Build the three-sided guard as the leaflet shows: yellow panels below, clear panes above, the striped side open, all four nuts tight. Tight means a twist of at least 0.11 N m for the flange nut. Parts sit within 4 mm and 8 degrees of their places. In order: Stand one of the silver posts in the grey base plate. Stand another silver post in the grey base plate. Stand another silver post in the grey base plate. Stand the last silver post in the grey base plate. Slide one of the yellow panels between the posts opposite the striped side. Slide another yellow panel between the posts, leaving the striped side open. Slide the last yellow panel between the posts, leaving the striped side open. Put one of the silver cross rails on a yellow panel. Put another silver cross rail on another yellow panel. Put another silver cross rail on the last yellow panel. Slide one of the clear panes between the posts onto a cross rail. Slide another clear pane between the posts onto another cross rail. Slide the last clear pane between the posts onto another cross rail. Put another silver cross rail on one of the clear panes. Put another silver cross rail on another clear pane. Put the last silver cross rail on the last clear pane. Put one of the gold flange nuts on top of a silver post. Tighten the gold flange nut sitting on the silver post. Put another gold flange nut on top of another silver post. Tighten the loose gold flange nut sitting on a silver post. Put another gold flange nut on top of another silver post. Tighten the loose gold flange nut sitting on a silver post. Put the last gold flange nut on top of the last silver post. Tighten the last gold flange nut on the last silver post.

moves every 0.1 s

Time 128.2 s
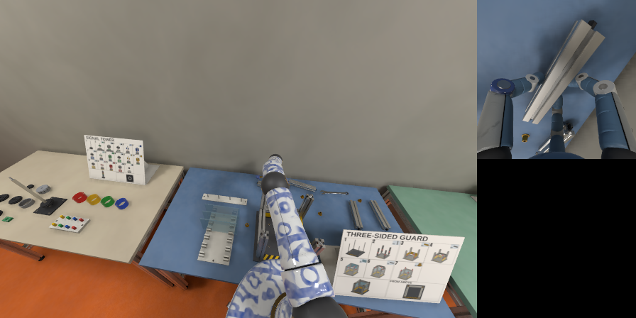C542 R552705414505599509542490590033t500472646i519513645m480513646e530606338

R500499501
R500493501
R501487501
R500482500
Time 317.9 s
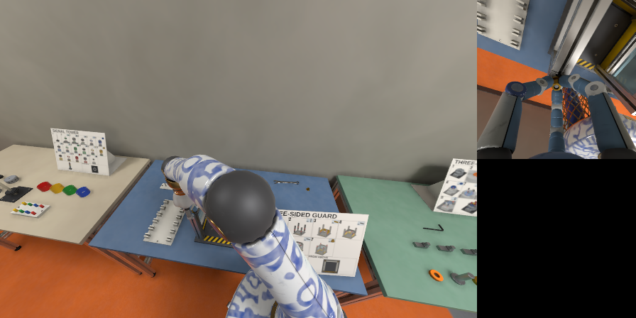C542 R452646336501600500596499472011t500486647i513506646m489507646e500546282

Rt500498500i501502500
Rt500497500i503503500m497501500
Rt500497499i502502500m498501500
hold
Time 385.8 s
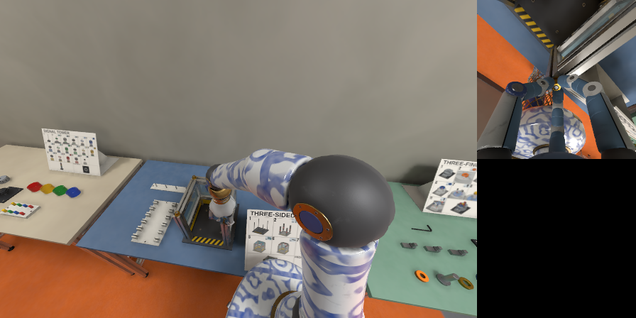C542 R486646328501600500599499516007t500488646i512504647m492508646e526534277

R500500500499510500500
R500500500499510500500
R500500500499510500500t501523485i465487470m524479478
R500500500500510500500
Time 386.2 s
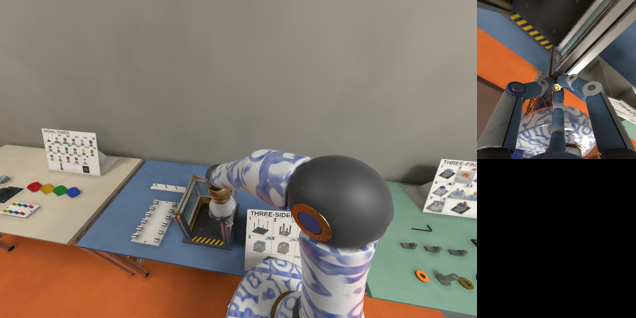C542 R486646328501600500600499502007t500488646i512503647m492509646e525535277

R501500500500509500500
R501500500499509501500t501523485i463488470m524477478
hold
R501500500499502500500t501524484i463489469m523476477
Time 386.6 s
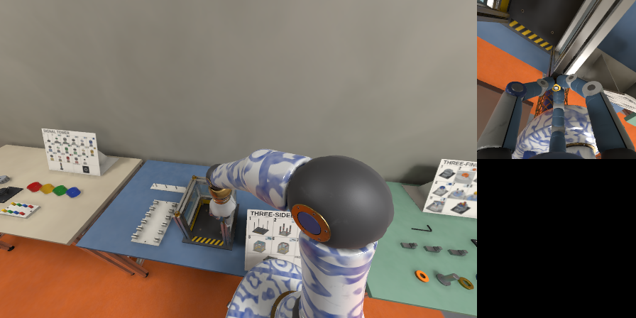C542 R486646328501600500600499491007t500488646i511502646m492509646e525534276

hold
Rt501524485i467492474m524475477
R500500498500500500500t501518489i476491482m522483483
R500499497t500506497i491498496m508493496
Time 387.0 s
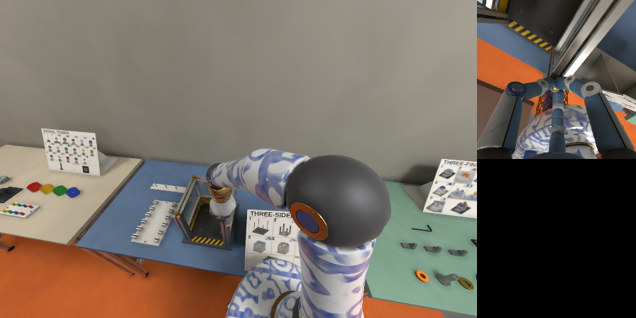C542 R486646328501600499599499490005t500488645i508501644m491509646e525535277

R500497497t500499500i501500500m500500501
R500497498t500499500i501501500m499500500
Rt500499499i500501499m498500499
Rt500499499i500502499m498501499
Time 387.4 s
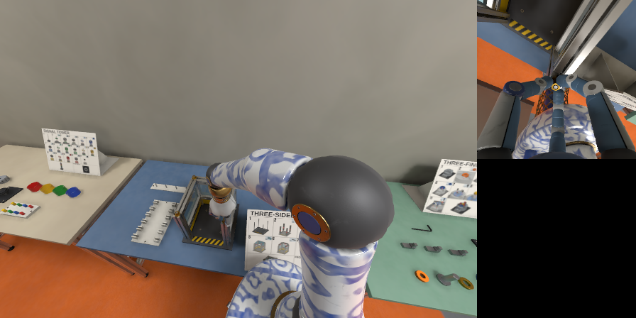C542 R486646328501600499599499490011t500485646i512502646m489510646e525534276

Rt500496499i503504499m495502499
Rt500495500i505507500m495501500
Rt500496501i505508501m496500501
Rt500496502i505506502m495500501
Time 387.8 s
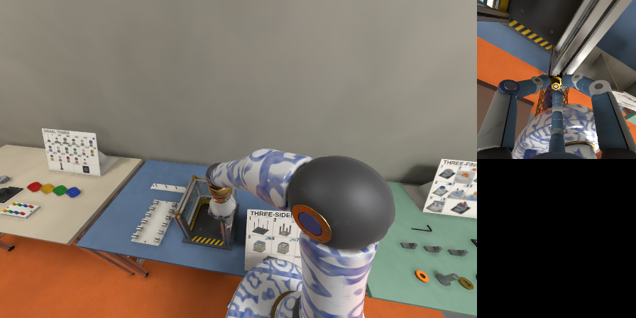C542 R486646328501600499599499490022t500480646i516509646m484511646e525534276

Rt500498501
R500500500500498500500
R499501500500485500500t500499500
R499502499500472500500t500501500i499500500m501499500
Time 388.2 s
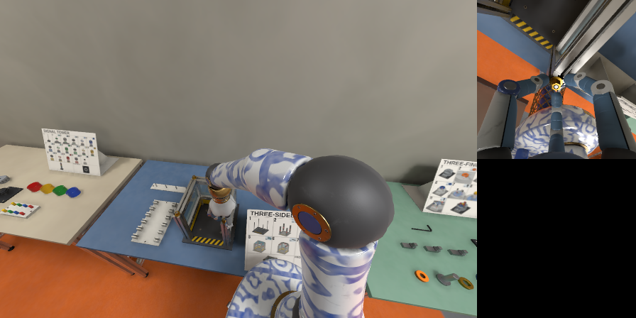C542 R486646328501600500600499505027t500478647i519511647m481511647e525534277

R500502499500466501500t500504499i495497498m505497498
R500502499500467501500t500502500i498499500m502498500
R501501500500479500500t500504499i495497498m505497498
Rt500510496i488493494m512493494
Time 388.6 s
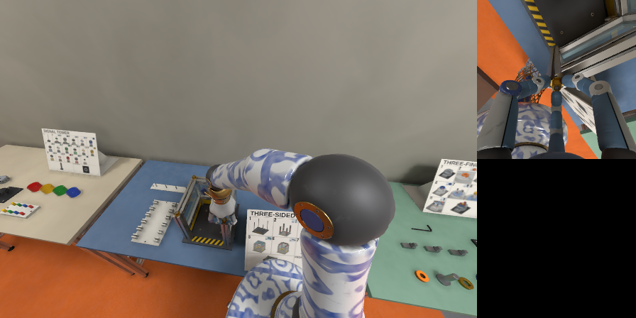C542 R486647328501600500591499541018t500482646i515508645m486508646e526535277

Rt500502499i498499499m502499499
Rt500505498i494496497m507496497
Rt500511494i485491491m515491491
Rt500521487i474485480m526485480
Rt500521487i474485479m526485479
Rt500520488m525486480
Ri475486480
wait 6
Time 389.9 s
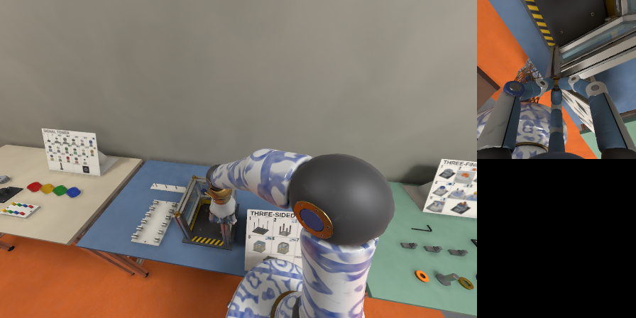C542 R486647328501600500591499541006t500488644i510505643m491505643e526535277

R500499500500502500500
R500499500500505500500
R500499500500508500500
R500499500500509500500
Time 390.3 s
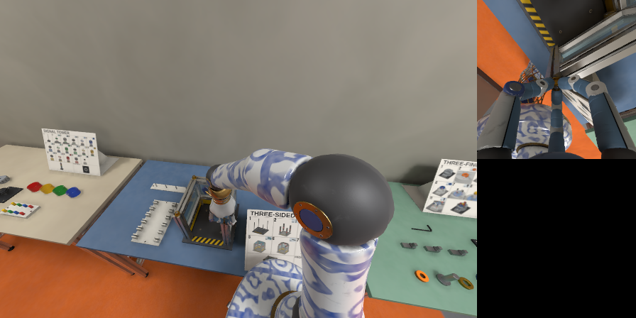C542 R486647328501600500594499533006t500488644i510505643m491506643e526535277

R500499500500510500500
R500499500500510500500
R499499500500509500500i473488480m523484480
R499499501500509500500
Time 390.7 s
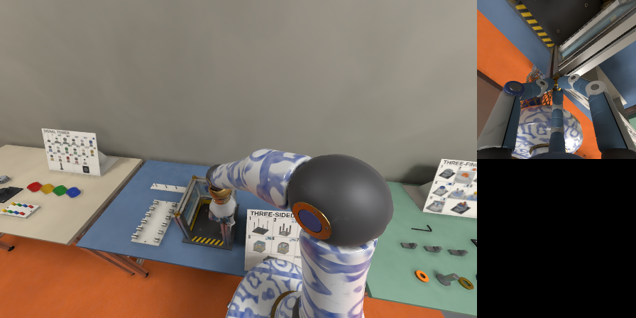C542 R486647328501600500598499520006t500488644i511504643m492507643e525535277

R500499501500510500500
R500499501500510500500
R500499501500510500500t500519488i472490479m522482480
R500499501500510500500
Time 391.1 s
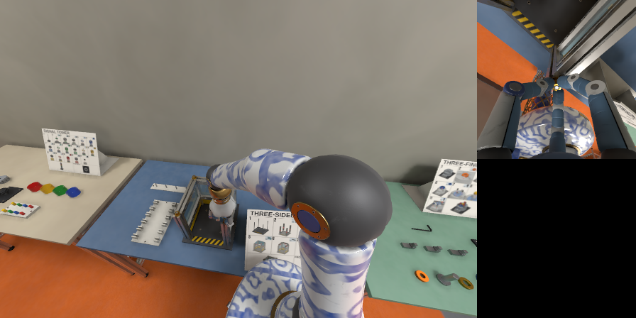C542 R486647328501600499600499506006t500488644i512503643m493508643e525535277

R500499501501510500500
R500499501501510500500i470491479m521481481
R500499501500510500500
R500499502500510500500i470492479m520479481
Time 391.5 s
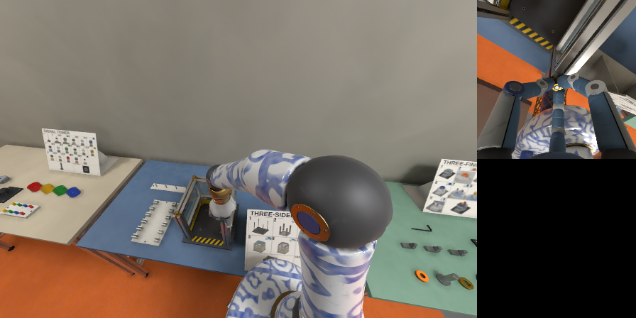C542 R486647328501600499600499492007t500488644i512503644m493508643e525535277

R500499502500509500500
R501499501500506500500i469493479m519478480
hold
hold
R501497501t501515492i477492485m518484485
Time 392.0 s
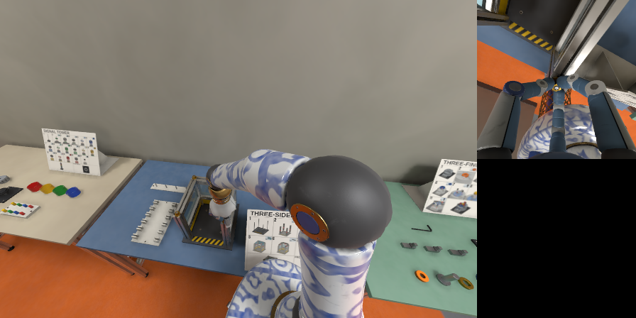C542 R486647328501600499599499486007t500488644i511503643m493509643e525535277

R500496501t500505497i491499496m506493496
R500496501t500500499i500501500m499500500
Rt500499500i501501500m499500500
Rm500500499
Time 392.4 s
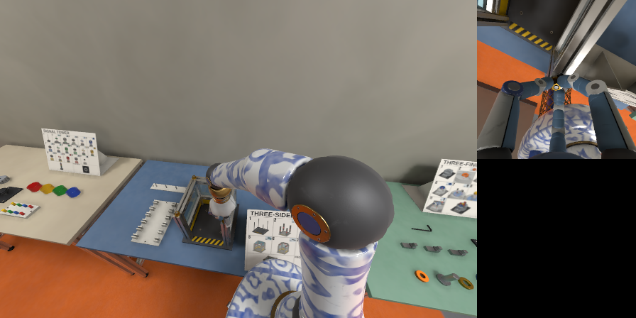C542 R486646328501600500599499485011t500486644i513503644m491511645e525534276

hold
Rt500501499
hold
R500498499t500499499i501501500m500499499
R500492499t500490500i508506501m490503500
R502485500t500482502i514511502m480506502
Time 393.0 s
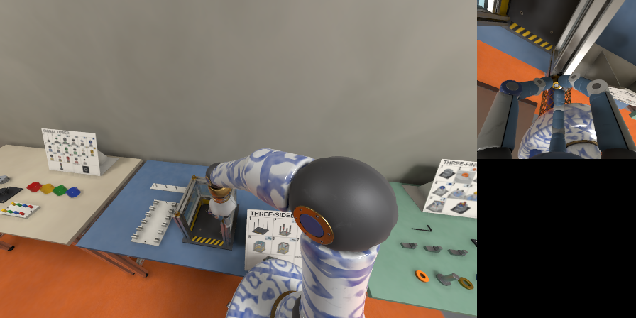C542 R486644328501600500599499485015t500483644i515505644m489511644e526534275

R507477499i513511502m482506502
R513472498t500491502m489504502
R521468497i504504501
R527468496t500499501
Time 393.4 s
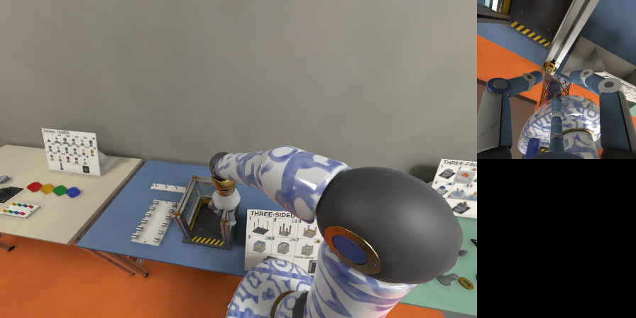C542 R491633327500600500599500485047t500468646i527515646m472516646e532532268

R528472495
R525477496t500499500i501501500
R519486497
R514495498m499500500
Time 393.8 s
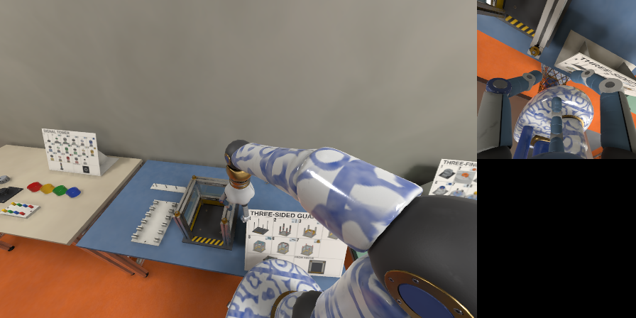C542 R501623326500600500599500485049t500467647i528516646m472516646e538530260

hold
R502500500
hold
hold
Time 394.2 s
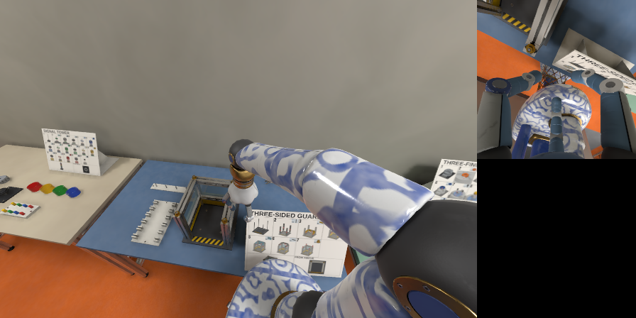C542 R503623325501600500599499485050t500467646i528517646m471516646e539530259

hold
hold
hold
hold
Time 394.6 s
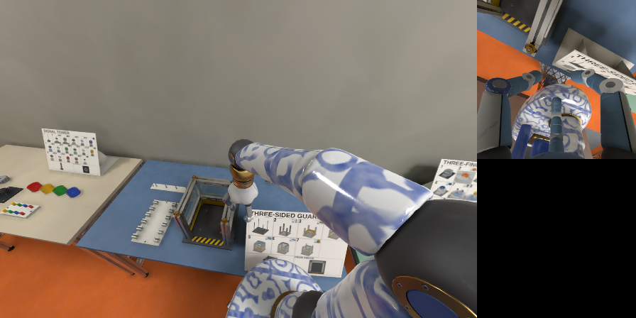C542 R503623325501600499599499485050t500467646i528517646m471516646e539530259

hold
hold
hold
hold
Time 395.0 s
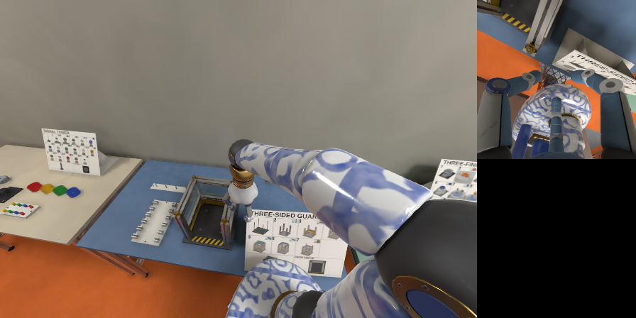C542 R503623325501600499599499485050t500467646i528517646m471516646e539530259

done
